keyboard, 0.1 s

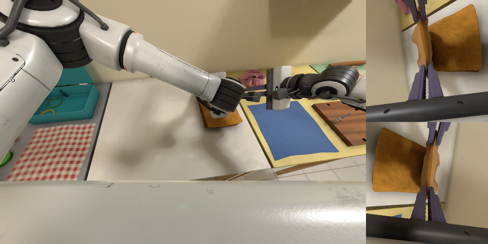R 253 371 388, -38 69 61, -12 -69 71, 6. L 126 371 368, 13 70 70, 12 69 -72, 6. Base. Head 0 57. Camera 1323, 0 84 54, 100 0 0

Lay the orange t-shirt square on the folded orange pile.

R> d1 f8 s8 x2 L> d1 f7 s7 x6
